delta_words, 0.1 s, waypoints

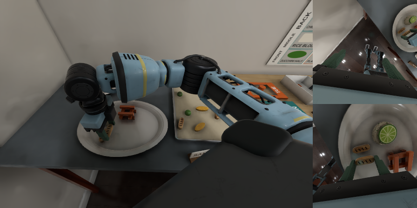R -173 373 237, 0 100 0, 8 0 100, 54. L -352 113 2, 1 100 0, 85 0 53, 110. Base. Head -32 45. Camera 423, 0 71 70, 100 0 0

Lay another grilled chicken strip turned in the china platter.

R left 2 down 4 near 3 ccw 1 close 2 L right 0 tipaway 0 E501500
